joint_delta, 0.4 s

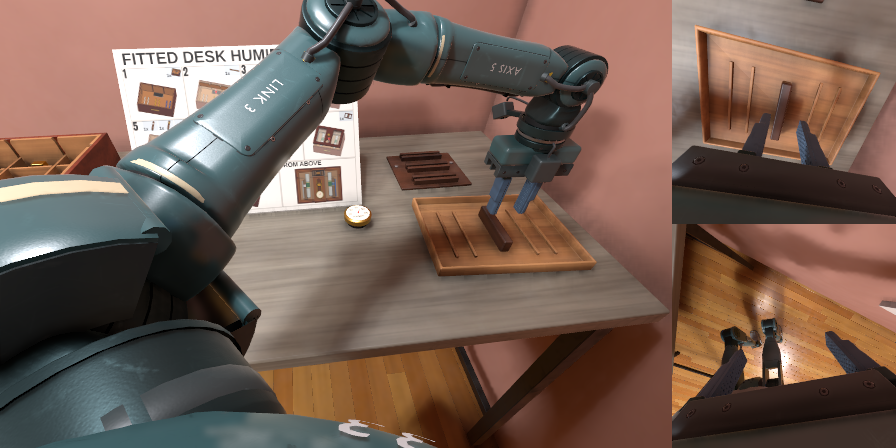R joints -5 121 36 124 -49 93 -133, 299 -280 233, 1 0 -100, 0 -100 0, 110. L joints 107 18 -119 60 -64 79 83, 592 149 66, 0 0 -100, 74 -67 0, 38. Torso joints 266. Base. Head 45 42. Camera 88 59 401, 53 53 -67, 71 -71 0

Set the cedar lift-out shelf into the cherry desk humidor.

L489511493528489475514500 B500500500
